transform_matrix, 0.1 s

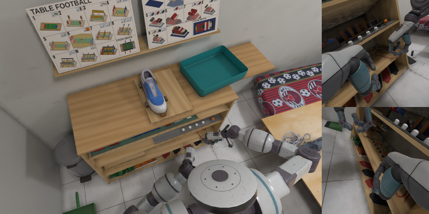R 630 -316 308, 0 14 -99, 62 78 11, 0, tips 24 50 133, 29 65 135, 9 56 79. L 572 -128 377, 16 -26 -95, -90 36 -25, 4, tips 24 -41 133, 27 -76 135, 9 -54 93. Base. Camera 176 271 1826, 51 -20 -84, -37 -93 0
right matrix: -0.788 0.616 0.002 0.630 0.610 0.780 0.141 -0.316 0.085 0.112 -0.990 0.308; gripper: 0.000; thumb: 0.024 0.050 0.133; index: 0.029 0.065 0.135; middle: 0.009 0.056 0.079
left matrix: -0.412 -0.896 0.164 0.572 -0.895 0.364 -0.257 -0.128 0.171 -0.253 -0.952 0.377; gripper: 0.004; thumb: 0.024 -0.041 0.133; index: 0.027 -0.076 0.135; middle: 0.009 -0.054 0.093
base: 0.000 0.000 0.000

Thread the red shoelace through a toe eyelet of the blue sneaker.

right matrix: -0.709 0.696 -0.111 0.619 0.655 0.709 0.259 -0.316 0.259 0.111 -0.960 0.330; thumb: 0.026 0.061 0.128; index: 0.030 0.056 0.130; middle: 0.009 0.055 0.079
left matrix: -0.411 -0.896 0.166 0.572 -0.896 0.364 -0.255 -0.128 0.168 -0.253 -0.953 0.377
